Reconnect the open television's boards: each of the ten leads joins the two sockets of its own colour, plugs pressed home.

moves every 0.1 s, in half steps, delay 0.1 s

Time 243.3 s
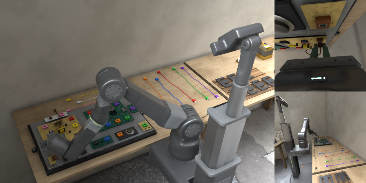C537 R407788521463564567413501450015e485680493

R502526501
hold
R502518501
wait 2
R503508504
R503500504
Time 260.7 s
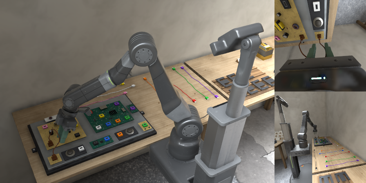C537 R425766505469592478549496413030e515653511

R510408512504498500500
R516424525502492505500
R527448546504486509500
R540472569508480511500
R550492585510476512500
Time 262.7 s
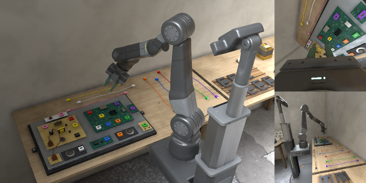C537 R473755588450586505581549469030e547642532

R554514594530486500500
R554516594530484498500
R555518593531484496500
R555522593532484492500
R555522593530484491500
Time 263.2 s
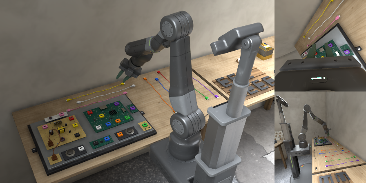C537 R488760614448583520584554495030e547644543

R555524593531484489500
R555526593532484487500
R554528590530482486500
R552532589531482485500
R551536586530482482500
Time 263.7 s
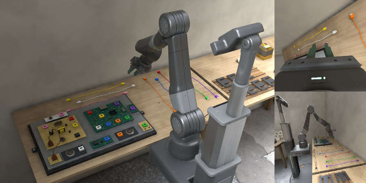C537 R502767640452580535588543523030e546650559

R549538583528480481500
R548542580526480480500
R545548576525480479500
R544554571526480477500
R538558561522482480500
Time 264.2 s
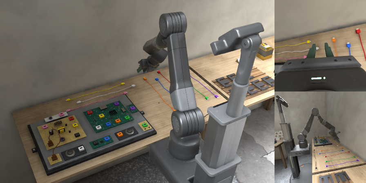C537 R516779663458578547586518547030e547660577

R530562550516486483500
R521558534508490489500
R510546515
R503528504501498498500
R500510500
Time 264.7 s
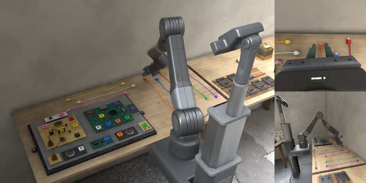C537 R523795675462577551581501558030e548672592

R501500498
hold
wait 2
R499498497
R497498496
hold
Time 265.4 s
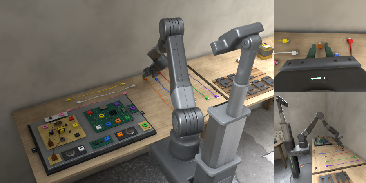C537 R523796675462577551581501559030e548673593

hold
hold
R496510498504500502500
R496522500507500504500
R497524501
R500518500504500500500
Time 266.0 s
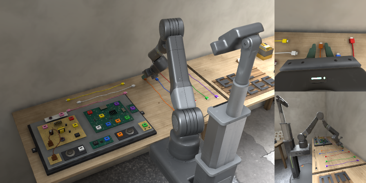C537 R522799675461575553581500559030e548674594

R499510497
hold
hold
R501498498499500502470
hold
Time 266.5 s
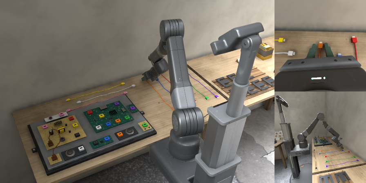C537 R522802676461574555581499559030e549676596

hold
hold
hold
hold
hold
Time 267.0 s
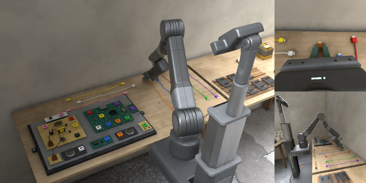C537 R522802676461574554581500559015e549676596

hold
R499480497501498498500
R500460496501496498500
R500438491505488496500
R499424488508480493500
R500418484511474488500
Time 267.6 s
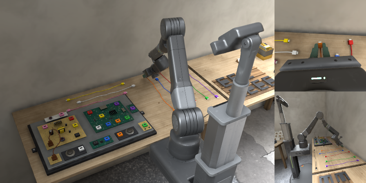C537 R522794675459574554578498562015e549671592

R499416481510470485500
R500414479510468485500
R501416478513468484500
R500418475513468484500
R499420472511470483500
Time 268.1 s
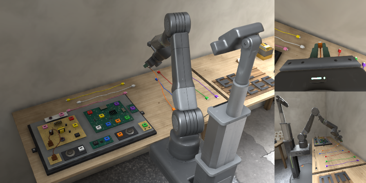C537 R522771670455574550557481580015e552659577

R500420470512470482500
R501420469513470480500
R501422469513470480500
R500424466511472479500
R501424464511472479500
